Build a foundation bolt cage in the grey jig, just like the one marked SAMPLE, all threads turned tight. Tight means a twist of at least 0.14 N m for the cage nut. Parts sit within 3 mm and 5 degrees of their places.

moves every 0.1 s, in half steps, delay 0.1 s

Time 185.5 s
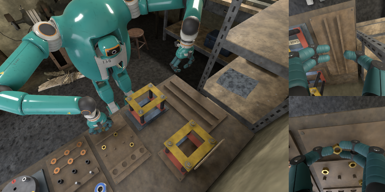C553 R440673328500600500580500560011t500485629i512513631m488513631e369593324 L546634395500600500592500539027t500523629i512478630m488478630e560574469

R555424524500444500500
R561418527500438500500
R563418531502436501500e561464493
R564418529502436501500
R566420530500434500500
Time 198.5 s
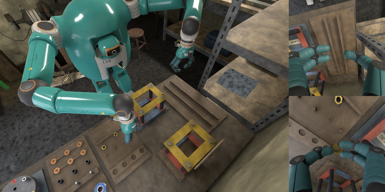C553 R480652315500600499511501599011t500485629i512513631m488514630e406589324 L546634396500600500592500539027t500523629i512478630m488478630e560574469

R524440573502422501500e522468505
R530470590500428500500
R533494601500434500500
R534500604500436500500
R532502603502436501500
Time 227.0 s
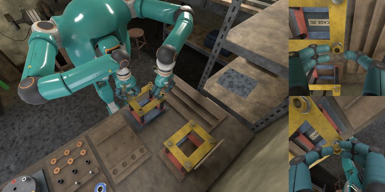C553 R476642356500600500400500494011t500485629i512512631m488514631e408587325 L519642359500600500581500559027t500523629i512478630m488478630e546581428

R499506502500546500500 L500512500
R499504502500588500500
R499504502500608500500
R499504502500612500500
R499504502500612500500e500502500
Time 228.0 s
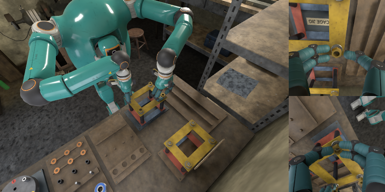C553 R475644356500600500497500600011t500485629i512512631m488513630e408590325 L519645359500600500580500561027t500523629i512478630m488478630e546583428

R501500503501610498500
R502500501500610500500e502500501
R502500501500612500500 L500500500
R502500501500612500500
R502500501500610500500
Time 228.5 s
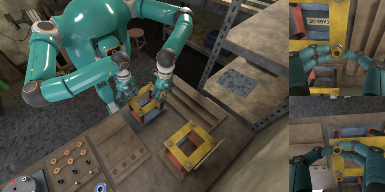C553 R475644357500600500585500552011t500484629i512512631m488513630e408592325 L519645359500600500580500561027t500523629i512478630m488478630e546583428

R502500501500610500500
R502500501500610500500
R502500501500610500500
R504500500500612500500e502502501
R504500500500612500500
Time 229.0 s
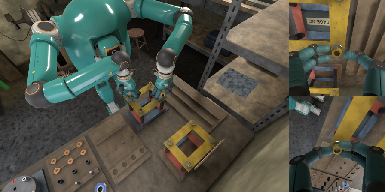C553 R475644357500600500588500453011t500484629i512512631m488513630e409594325 L519645359500600500580500561027t500523629i512478630m488478630e546583428

R503500499500610500500
R501500498501610498500
R501500498501610498500
R500500500502612501500
R501500498502612501500e502504501
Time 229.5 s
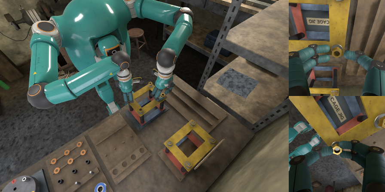C553 R476644356501600500504500400011t500484629i512512631m488513630e409596326 L519645359500600500580500561027t500523629i512478630m488478630e545583428

R501502498500602500500
R500502500500564500500
hold
R500500500500504500500
hold
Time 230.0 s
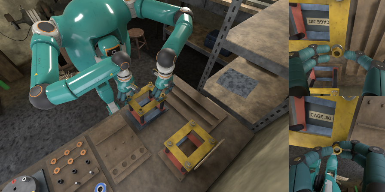C553 R476644356500600500438500422012t500484629i512512631m488513630e409598326 L519645359500600500580500561027t500523629i512478630m488478630e546583428

hold
Rt500503499i500497499m500496498 Lt500496500i500504500m500504500
Rt500501499i500499499m500499499 Lt500495500i500505500m500510500
Rt500499500i500501500m500501500 Li500505500m500505500
Rt500498500i500502500m500502500 Lt500497500i500505500m500505500
Rt500496500i500504500m500503500 Lt500498500i500505500m500503500
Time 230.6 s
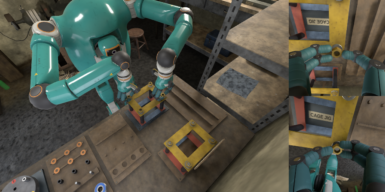C553 R476644356500600500438500422013t500483630i512513631m488514631e409598326 L519645359500600500580500561018t500518629i512482630m488485631e546583428

R501502498t500495500i500505500m500505500 Lt500497500i500504500m500503500
Rt500497500i500506500m500505500 Lt500501500i500500499m500500499
Rt500499500i500504500 Lt500499498i500501499m500501499
Rm500501500 Li500502499
Lt500497498i500503499m500503499
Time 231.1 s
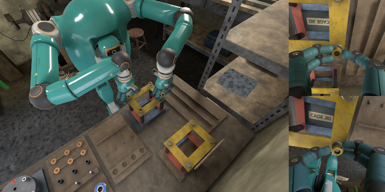C553 R476644356500600500438500422024t500479630i512519631m488520631e409598326 L519645359500600500580500561014t500517629i512485630m488487630e546583428

R500500500500492500500 L500500500500508500500t500497499i500504499
R499500502500454500500 L500500500500546500500m500503499
R501498503500416500500 L500500500500588500500t500497499
R502498501500398500500 L500500500500608500500t500496499i500504498m500503499
R500500500500394500500 L500500500501614498500
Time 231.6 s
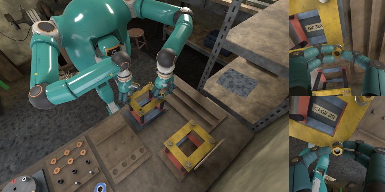C553 R476644356500600500467500406024t500479630i512520631m488520631e409597326 L519645359500600500595500530012t500516629i512486631m488488630e546583428

R499500502500394500500 L500500500501614498500t500495498i500505498m500504499
R499500502500394500500 L500500500500612500500i500506497m500505498
R499500502500394500500 L502500501500612500500t500495497
R499500502500394500500 L502500501501614498500t500494497i500507497
R500500500500394500500e499486497 L503500499499614497500
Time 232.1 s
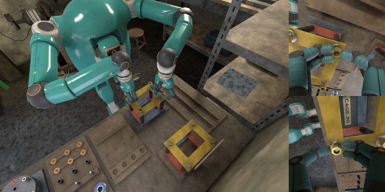C553 R476644357500600500561500421024t500479630i512520631m488520631e409595326 L519645359499600500573500431011t500516629i512486631m488488630e546583428

R500500500500392500500 L501500498500614500500
R500498500500392500500 L503500499500612500500
R498500499500394500500 L503500499498612499500
R498500499500394500500 L500500500498614499500
R498500499500394500500 L500500500501614498500
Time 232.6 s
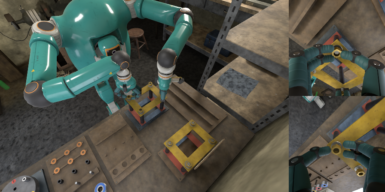C553 R475644357500600500599500510024t500479630i512520631m488520631e408593325 L519645359500600500475500403011t500516629i512487631m488488630e546583428

R500500500500394500500 L501500498501612498500
R500500500500394500500 L501500498500612500500
R499500497500394500500 L501500498500614500500
R499500497500394500500e498488499 L501500498500614500500
R501500498498394499500 L501500498500614500500
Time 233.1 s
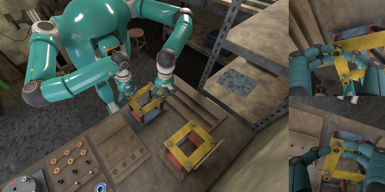C553 R475644357500600501545500589024t500479630i512520631m488520631e408592325 L519645359500600501403500476011t500516629i512487631m488489630e545583428

R501498498498392499500 L500500500500612500500
R501500498499392502500 L500500500500612500500
R501500498499394502500 L500500500500614500500t500495498
R501500498500394500500 L501500498500614500500
R501500498500394500500 L500500500500612500500
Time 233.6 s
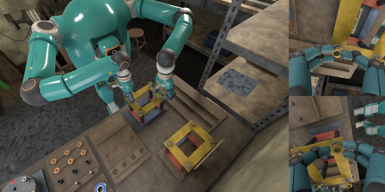C553 R475644356500600500448500586024t500479630i512520631m488520631e408590325 L519645359500600500432500573011t500516629i512487631m488489630e545583428

R501500498500394500500 L500500500500612500500
R502500501500400500500t500505500i500496500m500496500 L500500500501606498500t500496498i500504497m500503498
R502500501500438500500t500506500i500495500m500495500 L500500500501566498500t500499499i500502499m500501499
R500500500500478500500i500495500m500495500 L500500500500524500500t500501500i500499500m500499500
Rt500503500i500495500m500495500 Lt500502500i500498500m500498500
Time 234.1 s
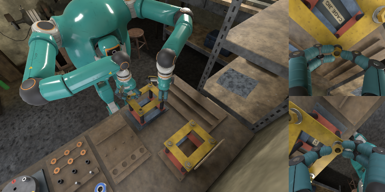C553 R476644356500600500401500516017t500483630i512517631m488517631e408589325 L519645359501600500517500599012t500516629i512487631m488489630e545583428

Rt500498500i500499500m500499500 Lt500503500i500496500m500496500
Rt500500499i500499499m500498499 Lt500504500i500495500m500495500
Rt500503497i500498498m500497498 Lt500504500m500493500
Lt500501500m500495500
Rt500504498i500496499m500495498
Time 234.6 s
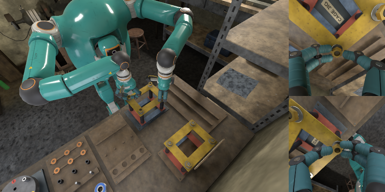C553 R475644356500600500401500515014t500484629i512514630m488515631e408589325 L519645359500600500519500598021t500521629i512482631m488483630e546583428

Ri500497499
R500498500500508500500 L500500500500492500500
R500500500500550500500t500504499e500494500 L500500500500452500500
R500500500500594500500 L500500500500408500500
R498500499500612500500m500495498 L500502500500388500500
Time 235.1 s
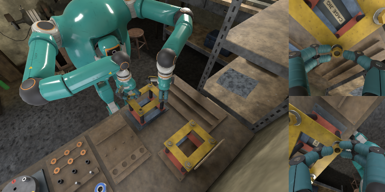C553 R475644356500600500405500530012t500484629i512512630m488514631e408589325 L519645359500600500503500600023t500521629i512481631m488480630e545583428

R499500502500616500500t500504498i500497499 L500502500499386502500
R499500502500618500500t500505498i500496499m500494497 L500500500499384502500e500494500
R499500502500618500500i500496498 L500500500499384502500
R499500502500618500500t500506497m500493496 L501498498500384500500
R501500503501618498500i500495498 L500500500500384500500
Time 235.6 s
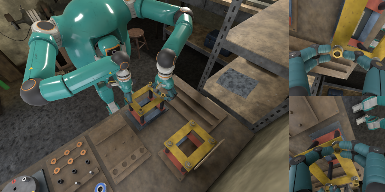C553 R475644356500600500483500598011t500485629i512512630m488514631e408590325 L519645359500600500414500550023t500521629i512481631m488480630e545583428

R501500503500618500500e501502498 L500500500499386502500
R501500503500618500500m500493497 L500500500499386502500
R502500501500618500500 L500500500499384502500
R502500501500616500500 L500498500500384500500
R502500501500616500500 L500500500502384501500
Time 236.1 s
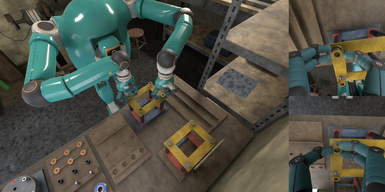C553 R475644357500600500581500559011t500485629i512512630m488514631e408592325 L519645359500600500415500447023t500521629i512481631m488480630e546583428

R503500502500618500500 L500500500499384502500
R503500502500618500500 L500500500499386502500
R503502499500618500500i500496498e502502501 L502500501500386500500
R503502499500618500500 L500500500500384500500
R501500498500618500500 L500500500500384500500
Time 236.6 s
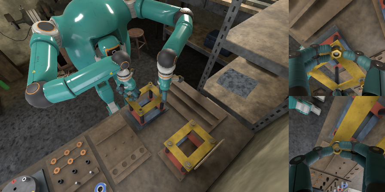C553 R476644357500600500589500454011t500485629i512512630m488514631e409594325 L519645359500600500508500400023t500521629i512481631m488480630e546583428

R503500499500618500500t500505498m500494497 L500502500499384502500
R503502499500618500500 L500500500499384502500e500494500
R501502498500618500500 L502500501501384503500
R501500498500618500500 L500500500499384502500
R501502498500618500500 L500502500500386500500
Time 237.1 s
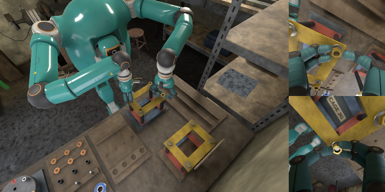C553 R476644356500600500498500400011t500485629i512512630m488514631e409596326 L519645359500600500592500461023t500521629i512481631m488480630e546583428

R501502498500608500500 L501500498500394500500
R500500500500568500500 L501500498500432500500
L500500500
R500502500500504500500t500504498i500498499m500495497
hold
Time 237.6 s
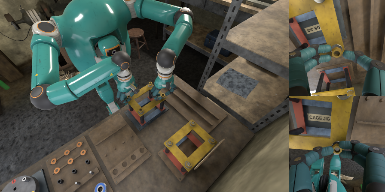C553 R476644356500600500431500428011t500485629i512512630m488514631e409599326 L519645359501600500594500533023t500521629i512481631m488480630e546583428

Rt500503499i500499499m500496498 Lt500494500i500505499m500504500
Rt500501500i500499500m500499500 Lt500493500i500506499m500505500
R501500498t500499500i500501500m500501500
Rt500498500i500502500m500502500 Lt500502500i500504500m500505500
Rt500496500i500503500m500503500 Lt500501499i500501500m500500499
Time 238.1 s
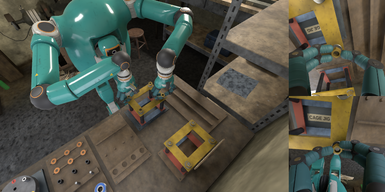C553 R476644356500600500431500428013t500484630i512513631m488514631e409599326 L519645359501600500594500533014t500516630i512485631m488484630e546583428

Rt500495500i500504500m500504500 Lt500497498i500502499m500501499
Ri500506500m500505500 Lt500494497i500503498m500503498
Rt500499500m500503499 Lt500494497
Lt500494498i500505498m500504499
Ri500501500 Lt500494498
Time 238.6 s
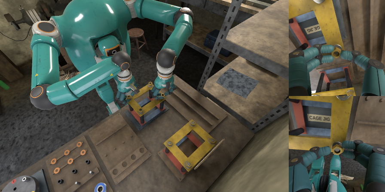C553 R476644356500600500431500428023t500479630i512519631m488520631e409599326 L519645359500600500594500533012t500515629i512486630m488487629e546583428

R500500500500492500500e498492499 L500500500500506500500t500497498i500504498m500502499
R502500501500454500500m500499500e499488497 L500500500500544500500t500497498m500502499
R501500503500414500500 L500500500500584500500
R499502502500396500500 L500500500500602500500
R499500502500392500500 L500500500501606498500
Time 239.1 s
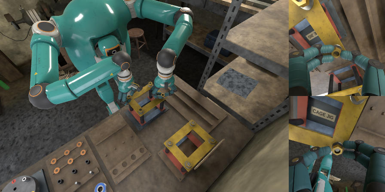C553 R476644356500600500459500409023t500479630i512520631m488519630e409597326 L519645359500600499600500501012t500515629i512486630m488487630e546583428

R499500502500390500500 L500500500501608498500t500495498i500505498m500503499
R499500502500390500500 L500500500501608498500
R499500502500392500500 L500500500500606500500t500494497i500506497
R500500500500392500500 L500500500500606500500m500504498
R500500500500392500500 L500500500500606500500i500507497
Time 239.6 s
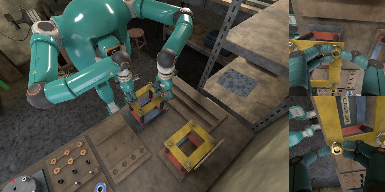C553 R476644357500600500556500417023t500479630i512520631m488519630e409595326 L519645359500600500554500416012t500515629i512486631m488487630e545583428

R500500500500392500500e499486497 L500500500501606498500
R500500500500390500500 L502500501499608497500
R498500499500390500500 L502500501498608499500
R497500501500392500500 L503500499500606500500
R498500499500392500500 L503500499500606500500
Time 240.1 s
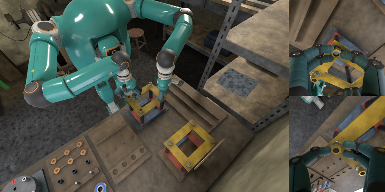C553 R476644357500600500600500506023t500479630i512520631m488519630e408593325 L519645359500600500458500409011t500515629i512486631m488487630e546583428

R498500499500390500500 L500500500500606500500
R500500500499390502500 L500500500500606500500
R501500498499392502500 L501500498500608500500
R501500498500392500500 L503500499500608500500
R501500498500392500500 L502500501500606500500
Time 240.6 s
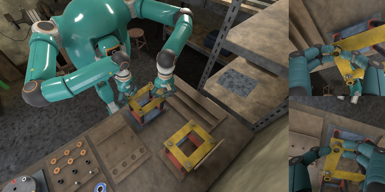C553 R475644357500600500546500589023t500479630i512520631m488519630e408591325 L519646359500600501401500487011t500515629i512487631m488487630e545583428

R501500498500390500500e498488499 L500500500498606499500
R501500498500390500500 L501500498498606499500
R501500498500392500500 L501500498501606498500
R501500498500392500500 L501500498501608498500
R501500498500392500500 L501500498500608500500
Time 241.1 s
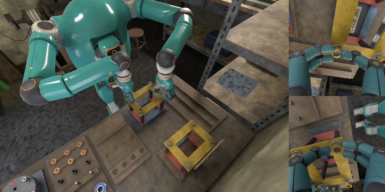C553 R475644356500600500448500585023t500479630i512520631m488519630e408589325 L519646359501600500436500577011t500515629i512487631m488487630e545583428

R501500498500392500500 L500500500500606500500
R500500500500398500500t500504500i500496500m500496500 L500500500501598498500t500496498i500505497
R500500500500436500500t500505500i500495500m500495500 L501500498501562498500t500499499i500502499m500501499
R500500500500478500500i500495500m500495500 L501500498502522501500t500501500i500499500m500499500
Rt500503500i500495500m500496500 Lt500502500i500498500m500497500
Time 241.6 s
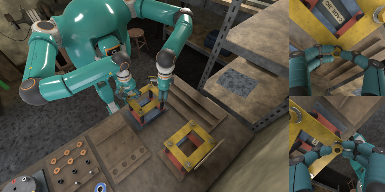C553 R475644356500600500401500514017t500482630i512517631m488516630e408589325 L519646359501600500517500598012t500516629i512487631m488487630e546583428

Rt500499499i500500499m500499499 L500500500500500500500t500503500i500496500m500496500
Rt500501498i500499499m500498499 Lt500504500i500495500m500495500
Rt500503497i500498498m500496497 Lm500497500
Rt500504498 Li500497500
Rt500505498i500497499m500494498
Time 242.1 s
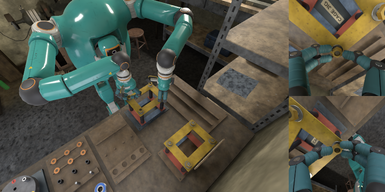C553 R475644356500600500401500513013t500484628i512513629m488515630e408589325 L519646359500600500519500598022t500521629i512481631m488482630e545583428

Rt500502500i500499501m500496499 Lm500499501
R500500500500506500500 L500500500500492500500
R500500500500546500500m500495498 L500500500500456500500
R500502500500588500500t500503499i500499499e500498500 L500500500500416500500
R500502500500604500500 L500500500499396502500
R500500500500608500500t500504499i500498499m500494498 L500500500499392502500
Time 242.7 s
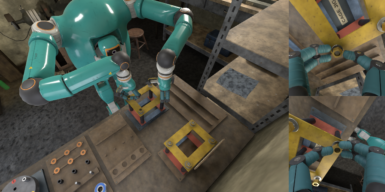C553 R475644356500600500411500545012t500484629i512512630m488515631e408589325 L519646359501600500486500599023t500521629i512480631m488481631e545583428

R499502502500610500500t500505498i500497499m500493497 L500502500500392500500
R499502502500608500500m500492497 L500500500500392500500
R499502502500608500500i500496498 L500500500499392502500e500494500
R499502502500610500500 L500500500499392502500
R502502501500610500500 L500500500500394500500
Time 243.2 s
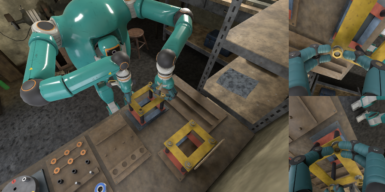C553 R475644356500600500492500600011t500485629i512511629m488515631e408590325 L519646359500600500408500540023t500521629i512480631m488481631e545583428

R502502501500608500500 L500500500500394500500
R502502501500608500500e503500499 L500500500499392502500
R502502501500610500500 L502500501499392502500
R502502501500610500500 L502500501500392500500
R502502501500608500500 L501498498500392500500
